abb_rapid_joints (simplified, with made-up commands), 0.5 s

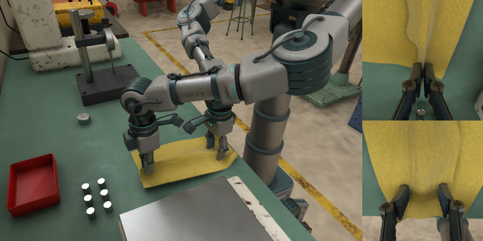R joints 57 -12 -94 66 58 -80 77, 365 176 16, 0 0 -100, 9 -100 0, 46. L joints 68 25 -89 62 76 -73 -136, 579 188 48, 1 0 -100, -9 100 0, 3. Torso joints 509. Base. Camera 687 670 560, -32 -74 -60, -92 40 -1
T_ROB_R: MoveAbsJ [56.6,-12.1,-93.9,66.4,58.3,-80.4,77.2], v10, fine, tool0;
T_ROB_R: g_MoveTo 45.5;
T_ROB_L: MoveAbsJ [68.1,25.5,-89.1,62.4,75.7,-72.8,-135.7], v10, fine, tool0;
T_ROB_L: g_MoveTo 2.9;
Set_torso [508.9];
Set_base [0.0,0.0,0.0];

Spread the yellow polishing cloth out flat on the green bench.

T_ROB_R: MoveAbsJ [56.4,-12.2,-94.1,65.9,58.2,-80.1,77.0], v10, fine, tool0;
T_ROB_R: g_MoveTo 58.1;
T_ROB_L: MoveAbsJ [68.1,25.5,-89.1,62.3,75.8,-72.8,-135.8], v10, fine, tool0;
T_ROB_L: g_MoveTo 4.9;
